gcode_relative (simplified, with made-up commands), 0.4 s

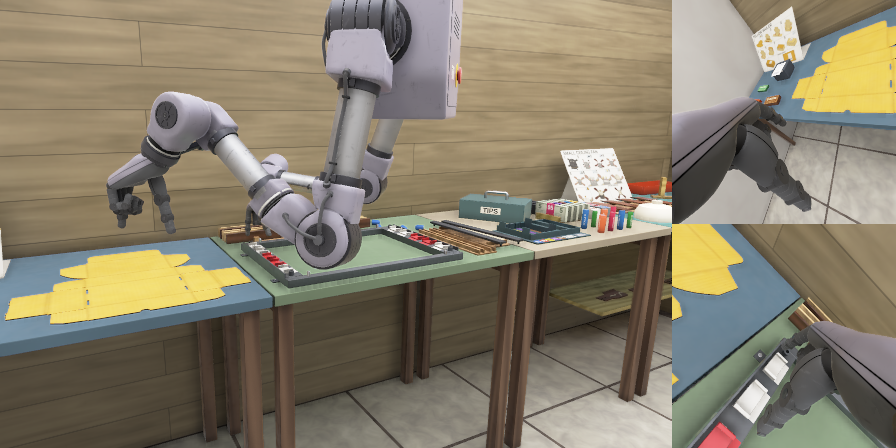R 525 -359 82, -13 9 -99, 82 -56 -16, 71, tips 15 -12 123, 26 104 125, 5 44 74, -11 40 66, -27 37 59. L 430 300 255, 0 0 -100, -100 0 0, 70, tips 15 12 123, 26 -103 125, 5 -43 74, -11 -40 66, -27 -38 60. Base. Camera -174 1045 462, 29 -93 -22, -95 -30 0

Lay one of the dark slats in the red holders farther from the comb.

T1 G91 G1 X-0.3 Y0.1 Z17.4 A0.0 B0.0 C0.0 S49.8
T1 M100 (thumb) -0.8 13.1 1.0
T1 M100 (index) -1.8 -13.9 0.3
T2 G91 G1 X16.9 Y-5.2 Z-25.3 A-1.7 B-0.6 C0.0 S48.4
T2 M100 (thumb) 0.1 -13.1 1.0
T2 M100 (index) -0.9 13.2 0.1
